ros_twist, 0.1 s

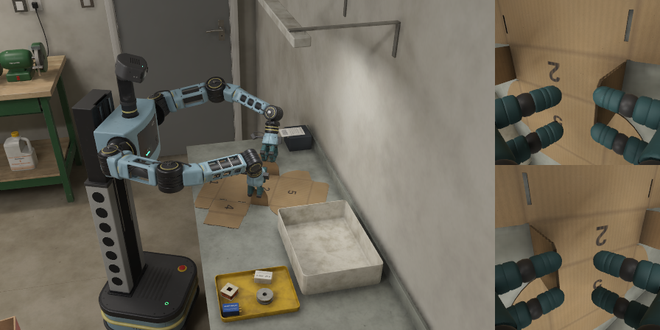R 586 -46 75, 2 50 -87, 4 87 50, 23, tips 19 -20 107, 19 20 107, -19 20 107, -19 -20 107. L 593 133 74, -3 -50 -87, 5 86 -50, 23, tips 19 19 107, 19 -20 107, -19 -20 108, -19 20 107. Base. Camera 903 -1667 1222, -18 83 -53, 98 20 -2

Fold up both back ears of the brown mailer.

right_twist: {linear: {x: 0.004, y: 0.058, z: -0.102}, angular: {x: 0.36, y: -0.05, z: -0.06}}
right_gripper: {position: 0.028}
right_thumb: {thumb_x: 0.000, thumb_y: 0.000, thumb_z: 0.000}
right_index: {index_x: 0.000, index_y: 0.007, index_z: 0.009}
right_middle: {middle_x: 0.000, middle_y: 0.007, middle_z: 0.009}
right_ring: {ring_x: 0.000, ring_y: -0.013, ring_z: 0.006}
left_twist: {linear: {x: -0.002, y: -0.062, z: -0.106}, angular: {x: -0.30, y: 0.04, z: -0.01}}
left_gripper: {position: 0.029}
left_thumb: {thumb_x: 0.000, thumb_y: 0.010, thumb_z: 0.009}
left_index: {index_x: 0.000, index_y: 0.000, index_z: 0.000}
left_middle: {middle_x: 0.000, middle_y: 0.000, middle_z: 0.000}
left_ring: {ring_x: 0.000, ring_y: 0.011, ring_z: 0.007}
cmd_vel: {linear: {x: 0.000, y: 0.000}, angular: {z: 0.00}}
